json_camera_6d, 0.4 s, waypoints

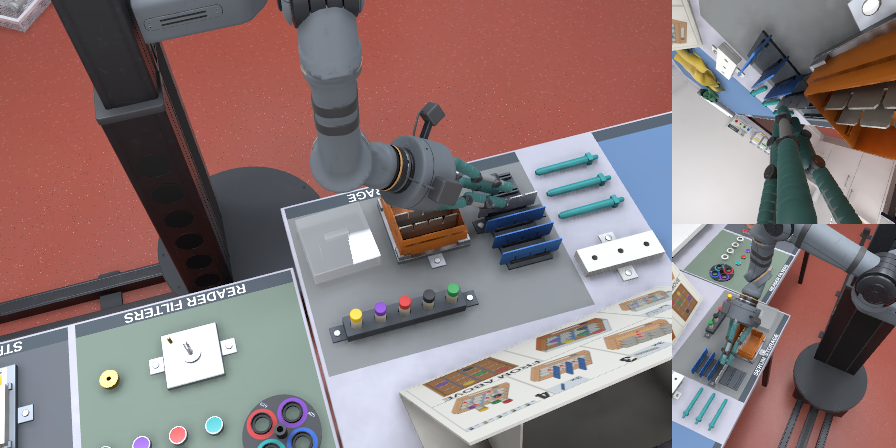R 247 -48 1038, 81 12 57, -53 58 62, 14. Camera 924, -6 -54 -84
{"arm": {"position": [0.247, -0.048, 1.038], "rotation": [0.253, 0.808, -0.532, -0.528, 0.577, 0.624], "gripper": 0.014}}

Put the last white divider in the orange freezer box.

{"arm": {"position": [0.260, -0.041, 1.055], "rotation": [0.260, 0.802, -0.537, -0.531, 0.583, 0.615], "gripper": 0.014}}
